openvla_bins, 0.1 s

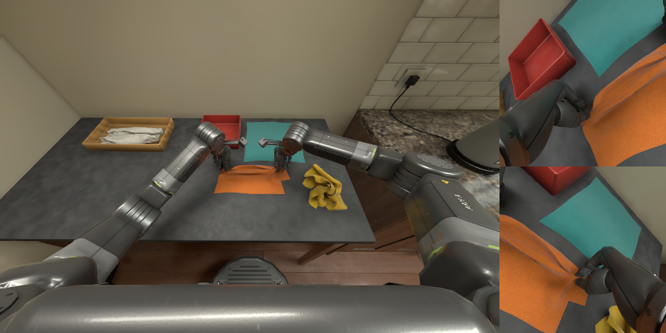R 123 8 714, 0 82 57, -7 -57 82, 0, tips 15 39 125, 22 51 126, 8 53 127, -13 47 122, -27 49 110. L -100 6 716, 0 82 57, -7 57 -82, 0, tips 16 -39 125, 22 -49 125, 8 -51 127, -13 -47 122, -28 -49 109. Base. Head 0 53. Camera 594, 0 -60 -80

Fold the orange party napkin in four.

128 126 128 128 128 128 2 128 128 128 128 128 128 128 128 128 128 128 128 128 128 128 128 126 127 128 128 128 0 128 128 128 128 128 128 128 128 128 128 128 128 128 128 128 128 128 128 128 128
